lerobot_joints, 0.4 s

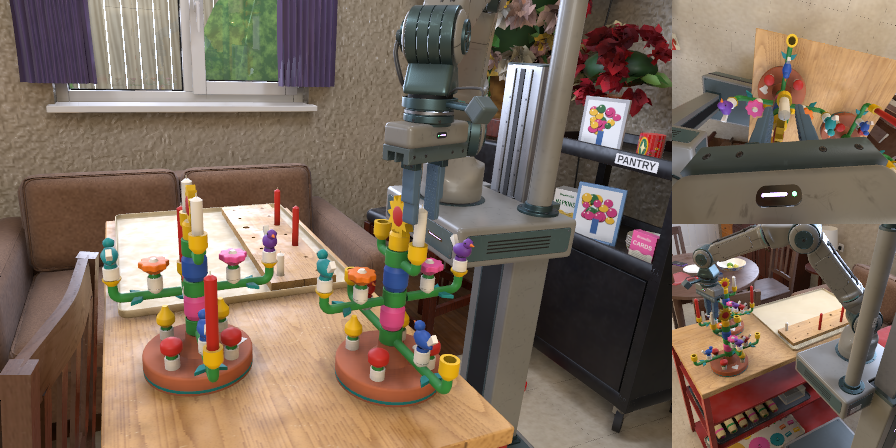R joints -63 34 -15 80 10 66 118, 402 467 287, -1 2 -100, 95 32 0, 30. Torso joints 589. Base. Camera 741 1062 493, -33 -89 -32, -94 33 4
{"j1.pos": -62.9, "j2.pos": 34.0, "j3.pos": -14.7, "j4.pos": 80.4, "j5.pos": 10.2, "j6.pos": 66.3, "j7.pos": 117.7, "grip.pos": 27, "t1.pos": 589.4, "forward.pos": 0.0, "left.pos": 0.0, "turn_left.pos": 0.0}

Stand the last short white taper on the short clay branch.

{"j1.pos": -56.2, "j2.pos": 23.2, "j3.pos": -14.9, "j4.pos": 90.6, "j5.pos": 12.5, "j6.pos": 65.2, "j7.pos": 108.6, "grip.pos": 27, "t1.pos": 589.3, "forward.pos": 0.0, "left.pos": 0.1, "turn_left.pos": 0.0}
